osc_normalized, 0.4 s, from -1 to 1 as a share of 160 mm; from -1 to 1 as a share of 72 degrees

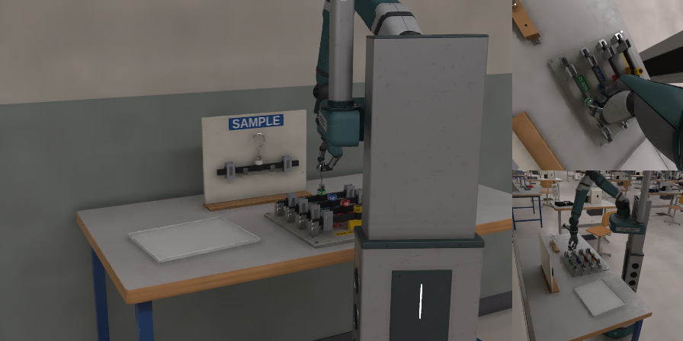R 468 163 155, 43 42 -80, -58 -55 -60, 0, tips 16 47 122, 22 56 125, 4 52 121. Base. Camera -1447 354 593, 97 1 -23, 0 -100 -1

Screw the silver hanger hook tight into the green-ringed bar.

[0.004, -0.008, 0.042, -0.001, -0.004, -0.128, 1.00, -0.005, -0.078, 0.042, 0.000, 0.000, 0.000, 0.002, -0.008, -0.002, 0.000, 0.000, 0.000]
